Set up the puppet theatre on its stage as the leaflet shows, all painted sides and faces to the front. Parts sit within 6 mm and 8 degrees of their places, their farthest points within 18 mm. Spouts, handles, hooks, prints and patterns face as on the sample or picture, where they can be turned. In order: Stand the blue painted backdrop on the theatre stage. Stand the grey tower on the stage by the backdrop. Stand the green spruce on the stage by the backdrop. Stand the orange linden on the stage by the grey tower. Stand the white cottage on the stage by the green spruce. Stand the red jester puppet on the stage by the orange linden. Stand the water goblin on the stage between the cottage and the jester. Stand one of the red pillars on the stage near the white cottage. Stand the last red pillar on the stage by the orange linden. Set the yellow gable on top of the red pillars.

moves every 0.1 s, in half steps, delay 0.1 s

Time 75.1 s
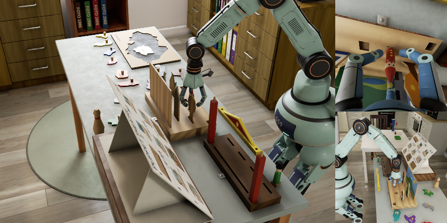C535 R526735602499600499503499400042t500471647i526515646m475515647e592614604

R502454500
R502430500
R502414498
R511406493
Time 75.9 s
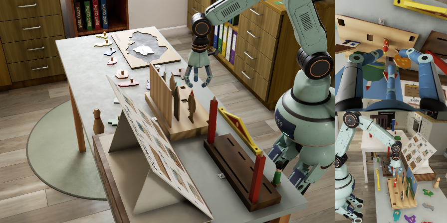C535 R533707596499600499506499400042t500471647i526515646m475515647e613602602

R580490433500492498500
R576498430500492498500
R575502428500492498500
R575506426498492498500
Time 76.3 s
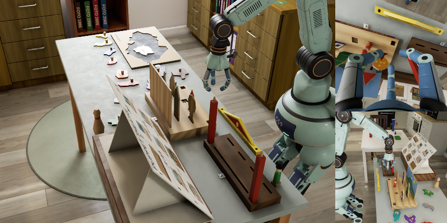C535 R551705581499600500512500401042t500471647i526515646m475515647e626598601

R573508424498492498500
R567510421498492500500
R566512419500490500500
R562512416500490498500
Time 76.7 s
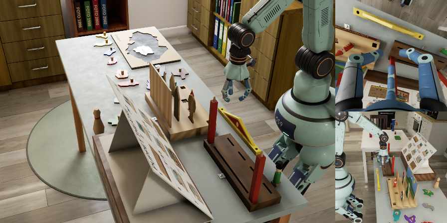C535 R565706567499600499517500401042t500471647i526515646m475515647e631597601

R560514414498492498500
R556516412498492498500
R552516411498490498500
R551516409498490500500
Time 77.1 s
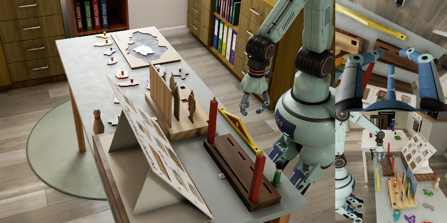C535 R579709546499600500525500403042t500471647i526515646m475515647e630597596

R547516407498490500500
R543518404498492498500
R537518402498492498500
R534518399498490500500
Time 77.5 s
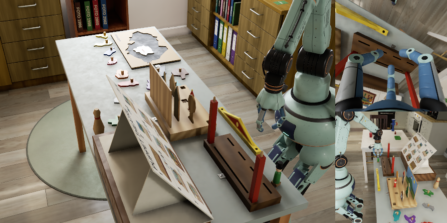C535 R590713526500600500531500405042t500471647i526515646m475515647e626600585

R531518403498490500500
R526516414498492498500
R518514428498494498500
R512512447498496500500
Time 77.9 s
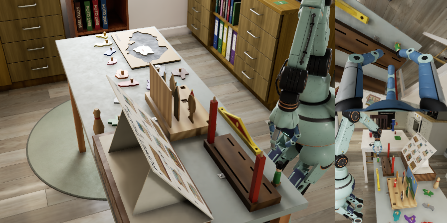C535 R595716508500600500537500407042t500471647i526515646m475515647e624605575

R508510467
R504504484498498500500
hold
R498500500
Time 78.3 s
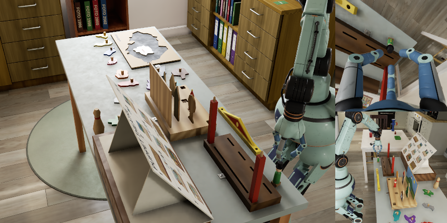C535 R598718500500600500539500408042t500471647i526515646m475515647e624608569

R498500500500500500500
hold
R500500500
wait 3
R498516500
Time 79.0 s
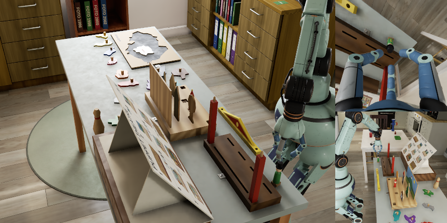C535 R597718500500600500539500408042t500471647i526515646m475515647e624608569

R498534502
R496548502
R496552502
R498554502
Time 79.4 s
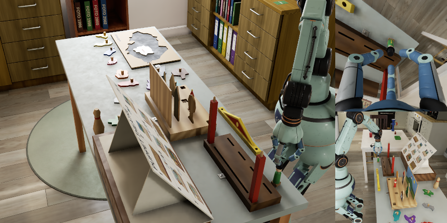C535 R597724500500600500539500408042t500471647i526515646m475515647e622610566

R500554500t500505500i497498500m504497500
R500554500
R500552500t500505500i497498500m504497500
R500540500t500505500i497498500m504498500
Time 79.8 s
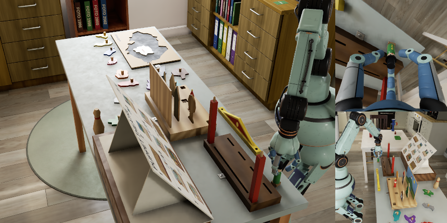C535 R596736500500600500539500408036t500475647i524513646m477513647e619614561

R500528500t500505500i497498500m504498500
R500514500t500505500i497498500m504498500
R500504500t500505500i497498500m504498500
Rt500505500i496498500m504498500
